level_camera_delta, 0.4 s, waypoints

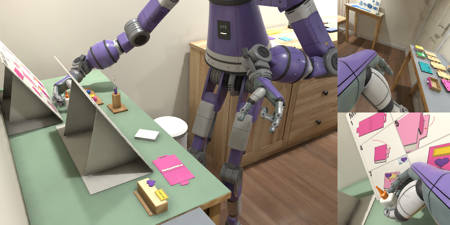R -412 563 1166, 38 41 -83, -91 1 -41, 27, tips 16 25 124, 24 67 125, 6 67 125, -10 42 57. L 233 434 753, -52 63 -57, -75 -2 66, 51, tips 15 -2 124, 15 -92 125, 6 -43 74, -10 -40 66. Base. Camera 1385, 0 47 88, 100 1 0

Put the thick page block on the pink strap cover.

R498497504500500500509t499494500i499507500m500507500r500498509 L500500500500500500501t500500500i500500500m500500500r500499499 B500500500
